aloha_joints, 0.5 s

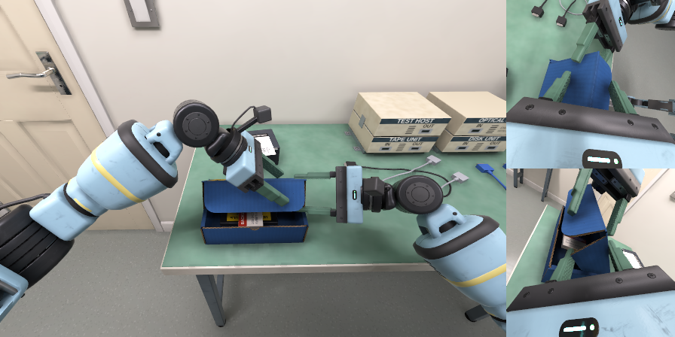R joints 56 37 -26 106 100 -54 83, 530 -109 122, 26 93 -25, 69 -1 72, 59. L joints 94 18 -58 92 87 -73 155, 523 -60 153, -2 -71 -70, -100 -1 4, 71. Torso joints 381. Base. Head -1 42. Camera 207 -1 488, 74 -1 -67, -1 -100 0
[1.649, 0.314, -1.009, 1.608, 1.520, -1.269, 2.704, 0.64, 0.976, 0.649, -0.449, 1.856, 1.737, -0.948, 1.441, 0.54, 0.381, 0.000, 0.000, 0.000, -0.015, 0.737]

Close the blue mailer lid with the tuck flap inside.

[1.635, 0.360, -1.064, 1.718, 1.337, -1.156, 2.665, 0.43, 0.983, 0.650, -0.452, 1.855, 1.733, -0.949, 1.456, 0.49, 0.381, 0.000, 0.000, 0.000, -0.015, 0.737]
